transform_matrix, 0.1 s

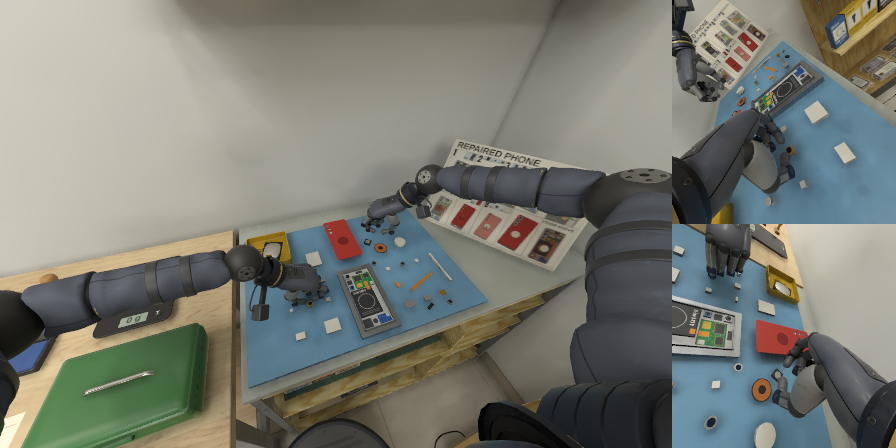R 572 -265 968, 0 0 -100, 43 90 0, 7, tips 17 31 106, 18 63 108, 6 43 74, -10 40 66, -21 39 60. L 432 -25 911, 0 -5 -100, -6 100 -5, 5, tips 17 -32 107, 18 -62 108, 6 -43 74, -10 -41 66, -21 -39 59. Base. Camera 131 -20 1458, 71 -18 -68, -24 -97 0
right matrix: -0.901 0.433 0.000 0.572 0.433 0.901 -0.004 -0.265 -0.002 -0.004 -1.000 0.968; gripper: 0.007; thumb: 0.017 0.031 0.106; index: 0.018 0.063 0.108; middle: 0.006 0.043 0.074; ring: -0.010 0.040 0.066; little: -0.021 0.039 0.060
left matrix: -0.998 -0.063 0.000 0.432 -0.063 0.997 -0.054 -0.025 0.003 -0.054 -0.999 0.911; gripper: 0.005; thumb: 0.017 -0.032 0.107; index: 0.018 -0.062 0.108; middle: 0.006 -0.043 0.074; ring: -0.010 -0.041 0.066; little: -0.021 -0.039 0.059
base: 0.000 0.000 0.000

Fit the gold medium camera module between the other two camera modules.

right index: 0.018 0.062 0.108; middle: 0.006 0.044 0.074
left matrix: -0.998 -0.063 0.002 0.432 -0.063 0.996 -0.055 -0.025 0.002 -0.055 -0.998 0.901; index: 0.018 -0.061 0.108; little: -0.022 -0.039 0.059
